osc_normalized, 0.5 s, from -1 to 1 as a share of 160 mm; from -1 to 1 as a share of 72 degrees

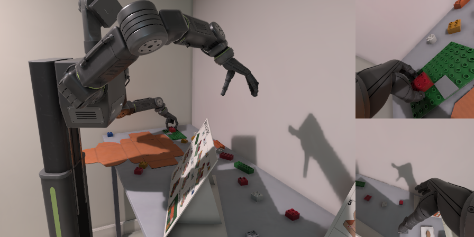R 558 -110 408, 0 0 -100, 100 0 0, 81, tips 13 -10 103, 18 89 104, 3 90 105, -11 90 102, -24 88 86. L 290 689 27, 0 1 -100, -92 -38 0, 30, tips 13 -16 105, 20 -59 105, 5 -59 105, -9 -36 47, -18 -35 43. Base. Camera 389 -998 570, -3 96 -27, 100 3 0

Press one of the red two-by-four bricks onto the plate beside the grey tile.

[0.000, 0.000, 0.000, 0.000, 0.000, 0.000, -1.00, 0.000, 0.000, 0.000, 0.000, 0.000, 0.000, 0.000, 0.000, 0.000, 0.000, 0.000, 0.000, 0.000, 0.000, 0.000, -0.002, -0.002, 0.129, 0.000, 0.000, 0.000, 0.41, -0.001, -0.033, 0.000, 0.001, 0.020, 0.001, 0.000, 0.020, 0.000, 0.007, 0.014, 0.051, 0.004, 0.019, 0.044, 0.000, 0.000, 0.000]
